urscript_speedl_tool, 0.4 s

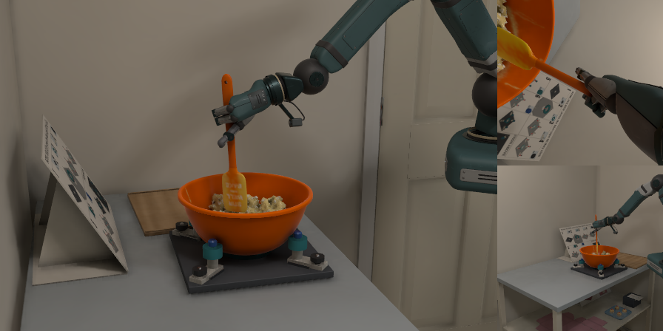R -86 301 1356, -86 35 38, -40 0 -92, 0, tips 65 96 80, 23 47 56, 5 45 54. Base. Camera 606, 0 28 96, 100 0 0

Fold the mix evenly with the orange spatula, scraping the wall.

speedl(in_tool([-0.015, -0.166, -0.026, 0.15, -0.03, 0.13]), a=5)
rq_move(255)
set_thumb([0.000, 0.000, 0.000])
set_index([0.000, 0.000, 0.000])
set_middle([0.000, 0.000, 0.000])
set_base([0.000, 0.000, 0.000])
